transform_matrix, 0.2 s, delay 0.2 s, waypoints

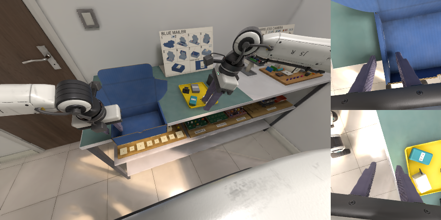R 428 -308 966, 9 12 -99, 91 -41 3, 45. L 451 115 910, 27 0 -96, -3 -100 -1, 46. Base. Head -17 49. Camera 145 -23 1324, 63 -20 -75, -30 -95 0
right matrix: 0.405 0.910 0.090 0.428 0.902 -0.413 0.122 -0.308 0.148 0.031 -0.988 0.966; gripper: 0.045
left matrix: 0.961 -0.032 0.274 0.451 -0.034 -0.999 0.004 0.115 0.274 -0.013 -0.962 0.910; gripper: 0.046
base: 0.000 0.000 0.000
head: -0.302 0.849

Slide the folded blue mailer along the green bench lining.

right matrix: 0.111 0.993 0.033 0.416 0.987 -0.114 0.109 -0.360 0.112 0.021 -0.993 0.962
left matrix: 0.965 -0.006 0.261 0.450 -0.005 -1.000 -0.003 0.115 0.261 0.001 -0.965 0.910; gripper: 0.007
base: 0.000 0.000 -0.001
head: -0.300 0.849
